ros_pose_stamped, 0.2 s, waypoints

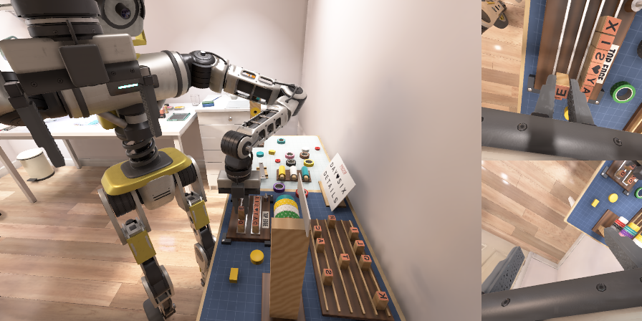R 387 -116 410, 0 0 -100, 0 100 0, 110. L 321 141 81, 0 1 -100, 71 70 0, 17. Base. Camera 708 -143 526, -69 52 -51, 63 78 -5
right_pose: {position: {x: 0.3868, y: -0.1156, z: 0.4102}, orientation: {x: 0.000, y: -1.000, z: 0.000, w: 0.000}}
right_gripper: {position: 0.1100}
left_pose: {position: {x: 0.3215, y: 0.1414, z: 0.0807}, orientation: {x: -0.384, y: -0.923, z: -0.002, w: 0.001}}
left_gripper: {position: 0.0169}
base: {forward: 0.0000, left: 0.0000, turn_left: 0.000}

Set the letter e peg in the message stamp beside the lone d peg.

right_pose: {position: {x: 0.3869, y: -0.1153, z: 0.4102}, orientation: {x: 0.000, y: -1.000, z: 0.000, w: 0.001}}
left_pose: {position: {x: 0.3237, y: 0.1392, z: 0.0687}, orientation: {x: -0.384, y: -0.923, z: 0.000, w: 0.002}}
left_gripper: {position: 0.0000}
base: {forward: 0.0002, left: 0.0000, turn_left: 0.000}
